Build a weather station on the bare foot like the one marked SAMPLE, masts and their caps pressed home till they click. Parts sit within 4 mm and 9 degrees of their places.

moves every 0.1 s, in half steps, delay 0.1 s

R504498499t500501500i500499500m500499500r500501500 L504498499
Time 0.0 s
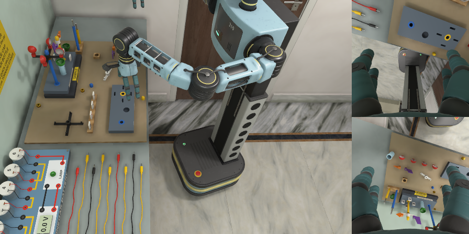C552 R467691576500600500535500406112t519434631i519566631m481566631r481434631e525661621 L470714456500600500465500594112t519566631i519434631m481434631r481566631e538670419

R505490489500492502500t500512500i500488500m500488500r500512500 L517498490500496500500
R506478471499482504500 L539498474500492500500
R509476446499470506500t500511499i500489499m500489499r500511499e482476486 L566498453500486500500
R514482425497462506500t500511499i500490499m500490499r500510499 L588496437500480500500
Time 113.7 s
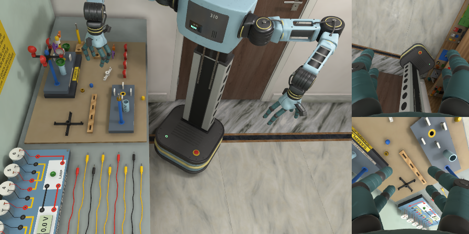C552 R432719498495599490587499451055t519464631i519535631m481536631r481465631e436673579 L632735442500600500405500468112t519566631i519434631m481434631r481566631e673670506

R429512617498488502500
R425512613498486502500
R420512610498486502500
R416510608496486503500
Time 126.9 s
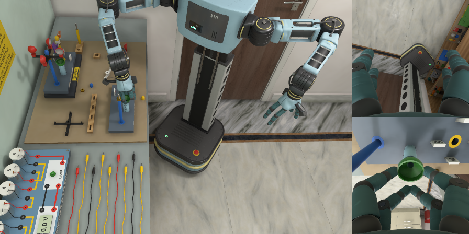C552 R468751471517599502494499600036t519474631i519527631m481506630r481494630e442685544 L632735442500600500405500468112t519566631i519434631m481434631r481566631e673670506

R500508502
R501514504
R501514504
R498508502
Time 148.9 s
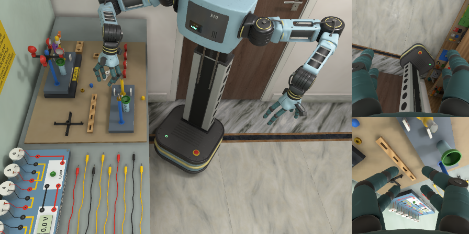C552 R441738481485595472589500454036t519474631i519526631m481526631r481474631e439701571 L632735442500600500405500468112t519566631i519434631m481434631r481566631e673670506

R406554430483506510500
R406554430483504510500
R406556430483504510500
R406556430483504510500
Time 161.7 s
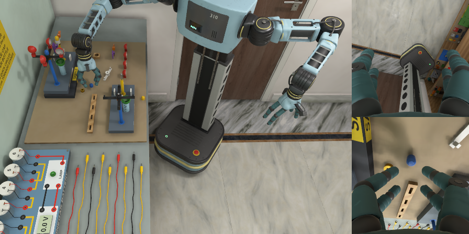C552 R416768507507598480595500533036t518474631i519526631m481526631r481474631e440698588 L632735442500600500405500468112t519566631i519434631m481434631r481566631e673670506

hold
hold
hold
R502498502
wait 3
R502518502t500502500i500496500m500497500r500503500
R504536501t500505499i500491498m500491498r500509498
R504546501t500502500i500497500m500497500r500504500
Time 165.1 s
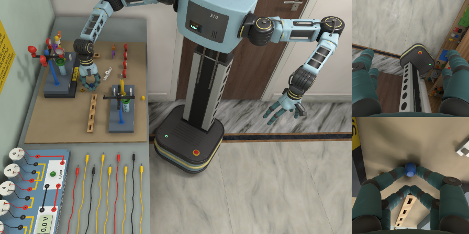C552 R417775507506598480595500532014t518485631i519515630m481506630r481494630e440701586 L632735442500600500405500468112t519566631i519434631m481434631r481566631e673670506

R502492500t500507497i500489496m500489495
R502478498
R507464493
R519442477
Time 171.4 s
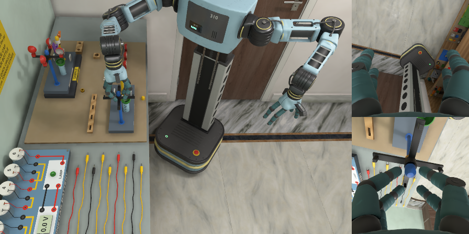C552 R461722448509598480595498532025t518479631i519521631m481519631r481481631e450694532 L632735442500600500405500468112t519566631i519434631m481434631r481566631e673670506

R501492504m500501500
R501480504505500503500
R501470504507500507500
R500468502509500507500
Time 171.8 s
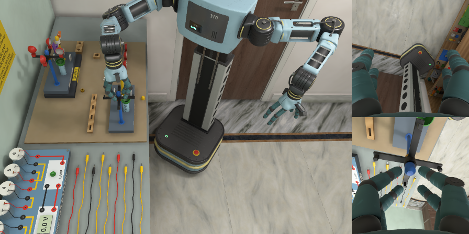C552 R461721448508598481595498532025t518479631i519521631m481520631r481479631e450693531 L632735442500600500405500468112t519566631i519434631m481434631r481566631e673670506

R500474502507502507500
hold
hold
R499496504500500500500
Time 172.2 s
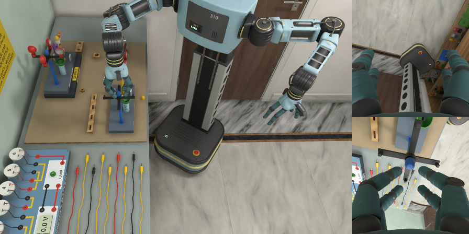C552 R461717448505599485595500531025t518479631i519521631m481521631r481479631e452689528 L632735442500600500405500468112t519566631i519434631m481434631r481566631e673670506

R499498504
hold
Rt500506500i500495500m500495500r500505500
hold
Rt500506500i500495500m500495500r500505500
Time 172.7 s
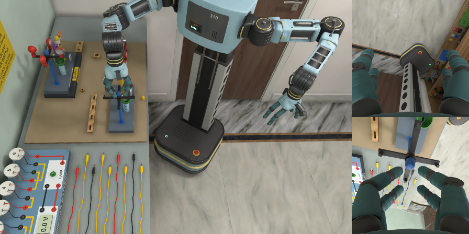C552 R461717448505599485595500532020t518482631i519519631m481519631r481481631e452689528 L632735442500600500405500468112t519566631i519434631m481434631r481566631e673670506

Rt500506500i500495500m500495500r500505500
Rt500506500i500495500m500495500r500505500
Rt500506500i500495500m500495500r500505500
Rt500506500i500495500m500495500r500505500
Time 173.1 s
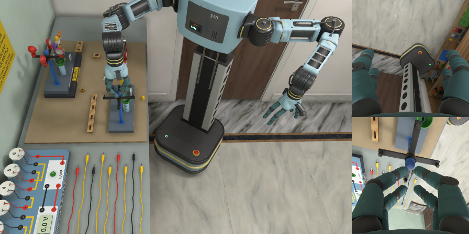C552 R461717448505599485595500532007t518490631i519513631m481513631r481487631e452689528 L632735442500600500405500468112t519566631i519434631m481434631r481566631e673670506

Rt500505500i500495500m500495500r500505500
Ri500495500m500495500r500505500
R498506502i500495500m500495500r500505500
R498514502t500506497i500492496m500493497r500507497
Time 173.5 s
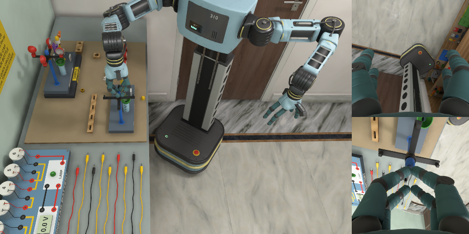C552 R461717448505599485595500532000t518494632i519508632m481507631r481492631e452689528 L632735442500600500405500468112t519566631i519434631m481434631r481566631e673670506

R498518502t500510495i500485493m500487494r500513494
R499518504t500504498i500494497m500496498r500504498
R501520504t500507497i500491496m500493496r500507496
R500524502
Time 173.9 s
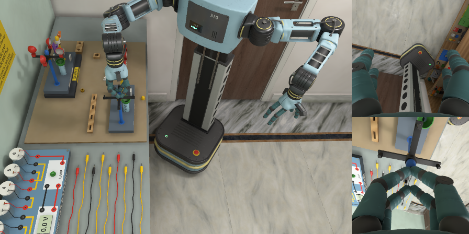C552 R461718449505599485595500532000t518495631i519507631m481506631r481494631e452690528 L632735442500600500405500468112t519566631i519434631m481434631r481566631e673670506

hold
hold
hold
hold
R500514500
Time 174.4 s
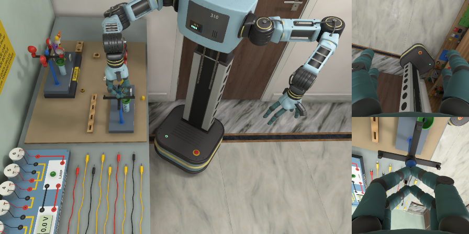C552 R461718449504599485595501532000t518495631i519507631m481506630r481494630e452690528 L632735442499600500405500468112t519566631i519434631m481434631r481566631e673670505

R500506500
R500496500
R500488502
R500486502
Ri500490496m500492497r500508497
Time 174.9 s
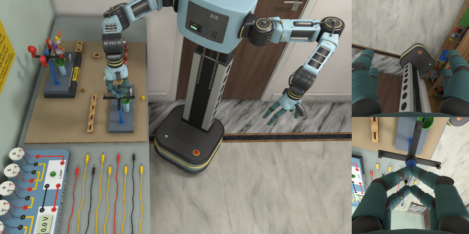C552 R461718448504599486595500532000t518496631i519507631m481506630r481494630e452690528 L632735442500600500405500468112t519566631i519434631m481434631r481566631e673670506

Ri500489495m500491496r500509496
Rt500507496i500487494m500489495r500510495
Rt500508496i500486494m500488495r500512495
Rt500509496i500485493m500487494r500513494
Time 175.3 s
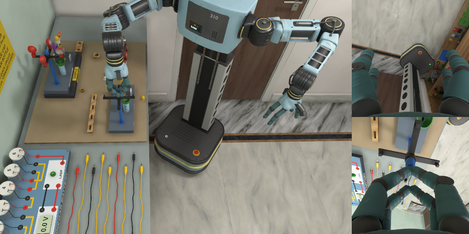C552 R461716448505599485595500532000t518496631i519507631m481506630r481494630e452689528 L632735442500600500405500468112t519566631i519434631m481434631r481566631e673670506

Rt500510495i500484492m500486493r500514493
Rt500508496i500487494m500489495r500511495
R501504504t500502499i500495498m500497499r500503499
R499512504i500496498
R499518504m500497498r500503498
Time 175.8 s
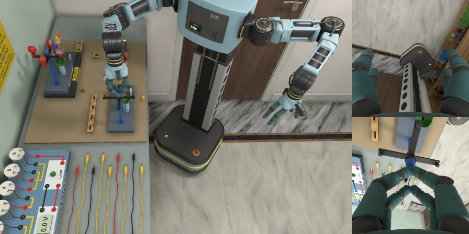C552 R461717448505599485595500532000t518495631i519507631m481506631r481494631e452689528 L632735442500600500405500468112t519566631i519434631m481434631r481566631e673670506

R498520502m500497498r500503498
R500520502t500504499
R500526502t500506498i500492497m500493497r500507497
R500528502
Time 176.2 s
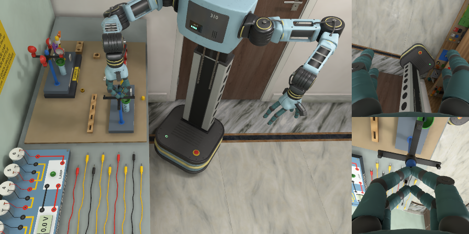C552 R461718449504599485595501532000t518495631i519508631m481506630r481493630e452690528 L632735442500600500405500468112t519566631i519434631m481434631r481566631e673670506

Rt501507498
Ri500491497
Ri500492497m500494497r500506497
R500520502t501508498i500491497m500492497r500508497
R500510502
R500500502
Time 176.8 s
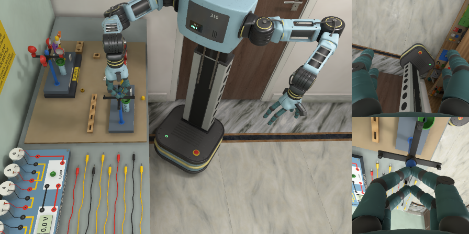C552 R461719449504599485595501532000t518495631i519507631m481506630r481494630e452690528 L632735442499600500405500468112t519566631i519434631m481434631r481566631e673670506

R500490502
R500486502
R503486504t500507497i500490496
Rt500505497i500491496m500493497r500507497
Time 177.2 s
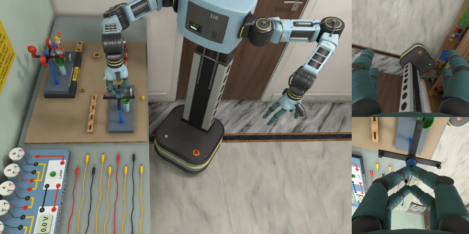C552 R461718448504599486595500532000t519496632i519508632m481506631r481494631e452689528 L632735442500600500405500468112t519566631i519434631m481434631r481566631e673670506

Ri500490496m500492497r500508497
Rt500506496i500488494m500490495r500510495
Rt500508496i500485493m500488494r500512494
R498500502t500509495i500484492m500487493r500513493
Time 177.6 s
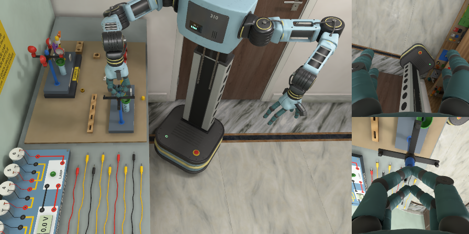C552 R461717448505599485595500532000t519496631i519508631m481506631r481494631e452689528 L632735442500600500405500468112t519566631i519434631m481434631r481566631e673670506

Rt500510495i500483492m500486493r500514493
R499490504500498500500t500507496i500486493m500489494r500512494
R499472504500494500500t500496499i500499497m500501498r500499498
R488464516502488500500t500483500i500513499m500514500r500486500e493470505
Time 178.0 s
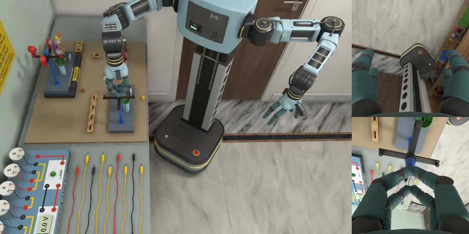C552 R461716448505599485595500532000t518496631i519507631m481506630r481494630e452689528 L632735442500600500405500468112t519566631i519434631m481434631r481566631e673670506

R470470534502478502500t500480501i500518501m500519501r500481501e479470521
R449494555502470502500m500516501e462480548
R435530571504462501500t500493500i500509501r500491501e456502565
R430562578504458501500m500503500r500497500e457520570
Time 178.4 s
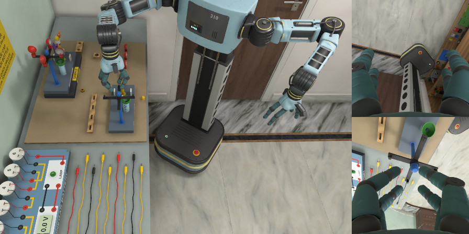C552 R456712454506599487590501544030t518476631i519522631m481522631r481477631e449685531 L632735442499600500405500468112t519566631i519434631m481434631r481566631e673670506

R428582579506456503500i500501500e464530574
R430588576505456503500t500501500
R432590576505456503500i500499500
R432590578505456503500
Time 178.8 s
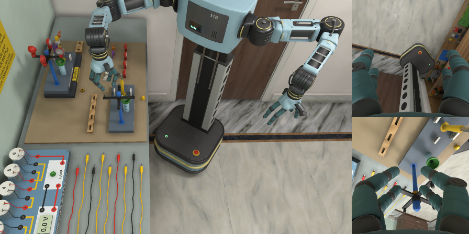C552 R444726466507599491576500565032t519476631i519524631m481524631r481476631e442689544 L632735442500600500405500468112t519566631i519434631m481434631r481566631e673670506

R432590578505456503500
R430590578505454505500
R430590578503454506500
R430590578503456506500
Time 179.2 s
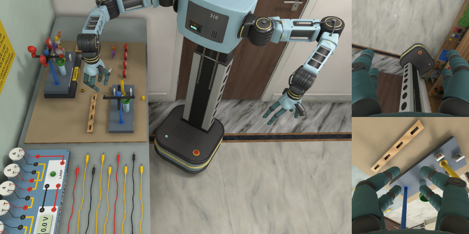C552 R432741479507600496556500583031t519476631i519523631m481524631r481476631e439693556 L632735442500600500405500468112t519566631i519434631m481434631r481566631e673670506

R430590580503456506500
R432588578503458506500
R435586573501458506500
R442578564501462506500
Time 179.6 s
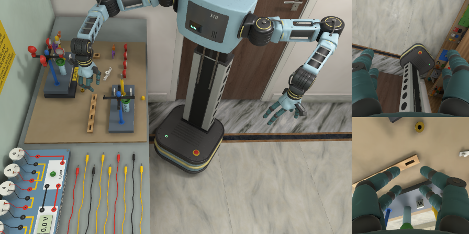C552 R421756492505600499534500594031t519476631i519523631m481524631r481476631e438696566 L632735442500600500405500468112t519566631i519434631m481434631r481566631e673670506

R453572555501468504500
R465562541501474504500
R478552529501480504500
R488536518500486502500
